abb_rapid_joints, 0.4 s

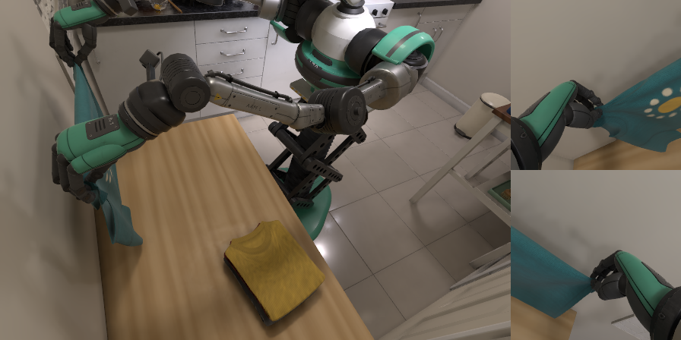R joints 106 31 -84 67 55 -63 49, 739 -182 1138, 31 -1 -95, 95 -12 30, 0, tips 15 46 121, 20 59 125, 4 57 124, -12 54 122, -28 56 109. L joints 92 11 -33 37 36 -61 3, 795 189 1138, 31 -5 -95, -94 13 -31, 0, tips 18 -47 122, 25 -59 127, 4 -53 125, -13 -48 122, -27 -50 109. Torso joints 250. Base. Camera 749 517 1485, -43 -49 -76, -82 56 11
T_ROB_R: MoveAbsJ [106.4,31.5,-84.1,67.2,55.4,-62.7,48.9], vmax, fine, tool0;
T_ROB_R: g_MoveTo 0.0;
T_ROB_R: Set_thumb [15.2,46.2,121.0];
T_ROB_R: Set_index [20.3,58.6,124.8];
T_ROB_R: Set_middle [3.9,56.8,124.3];
T_ROB_R: Set_ring [-12.5,53.7,121.5];
T_ROB_R: Set_little [-27.9,55.8,109.4];
T_ROB_L: MoveAbsJ [91.9,11.5,-32.5,37.5,35.6,-60.9,2.6], vmax, fine, tool0;
T_ROB_L: g_MoveTo 0.0;
T_ROB_L: Set_thumb [18.1,-46.6,121.9];
T_ROB_L: Set_index [24.9,-58.8,126.8];
T_ROB_L: Set_middle [3.7,-53.3,124.9];
T_ROB_L: Set_ring [-12.8,-48.2,121.7];
T_ROB_L: Set_little [-27.4,-50.2,109.3];
Set_torso [249.5];
Set_base [0.0,0.0,0.0];

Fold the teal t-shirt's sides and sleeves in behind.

T_ROB_R: MoveAbsJ [104.0,34.0,-84.6,70.3,54.9,-59.5,49.1], vmax, fine, tool0;
T_ROB_R: Set_thumb [19.0,68.5,109.5];
T_ROB_R: Set_index [19.7,41.6,117.9];
T_ROB_R: Set_middle [4.9,50.8,121.8];
T_ROB_R: Set_ring [-12.5,53.9,121.6];
T_ROB_L: MoveAbsJ [83.9,15.6,-33.1,51.1,32.7,-63.7,9.5], vmax, fine, tool0;
T_ROB_L: Set_thumb [19.6,-70.9,108.7];
T_ROB_L: Set_index [19.9,-36.3,117.3];
T_ROB_L: Set_middle [4.4,-45.6,120.7];
T_ROB_L: Set_little [-27.3,-50.2,109.3];
Set_base [0.0,0.1,0.0];
